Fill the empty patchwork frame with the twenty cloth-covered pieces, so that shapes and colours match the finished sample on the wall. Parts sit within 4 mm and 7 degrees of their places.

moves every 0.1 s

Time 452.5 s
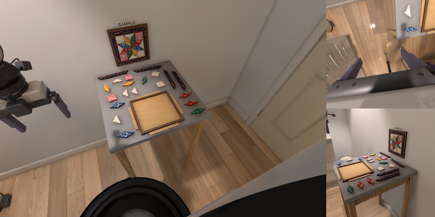C551 R412599313500600500591499540110e405564225 E475551

hold
B502498500
B506492499
B512483497
B519475496
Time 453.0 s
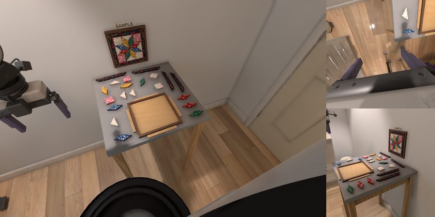C551 R413599313501600501591499540110e404564224 E475551

B524469495
B527465495
B529462494
B529461494
B529463494
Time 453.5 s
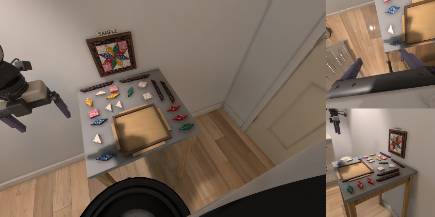C551 R412599313500600500591499540110e404564222 E475551

B526466495
B523470495
B518476496
B512484497
B505493499
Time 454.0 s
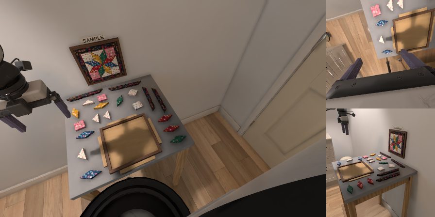C551 R412599313500600500591500540110e405564224 E475551

hold
hold
hold
hold
hold
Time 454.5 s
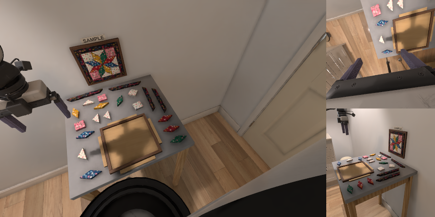C551 R412599313501600501591499540110e405564225 E475551

hold
E504499
E524494
E551488
E573483
E574482
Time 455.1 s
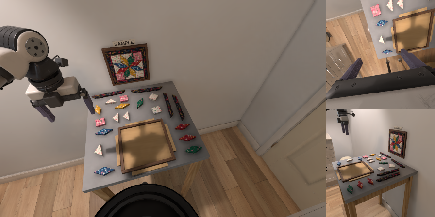C548 R432600329501600500598499520110e406565244 E487548

E554487
hold
hold
hold
hold
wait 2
